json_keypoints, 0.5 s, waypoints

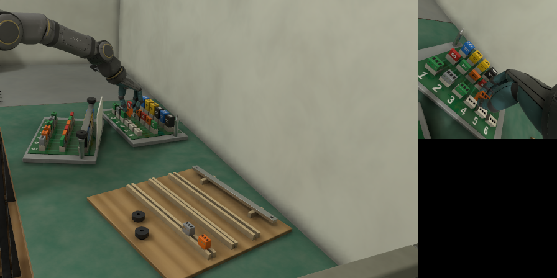R 645 241 78, 0 0 -100, 100 8 0, 11, tips 13 27 104, 21 49 106, 5 50 105. Base. Camera 191 -1078 590, 46 80 -39, 88 -46 11
{"arm": {"points": [644.9, 241.5, 197.7, 629.9, 239.9, 77.7, 660.4, 242.4, 77.8], "thumb": [13.1, 26.7, 104.5], "index": [20.6, 49.4, 105.7], "middle": [4.9, 50.3, 105.0]}, "base": [0.0, 0.0, 0.000]}

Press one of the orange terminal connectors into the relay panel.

{"arm": {"points": [644.5, 243.7, 176.5, 634.8, 242.8, 56.5, 654.7, 243.7, 56.5], "thumb": [14.1, 37.1, 101.4], "index": [18.6, 42.4, 102.7], "middle": [4.6, 45.4, 103.0]}}
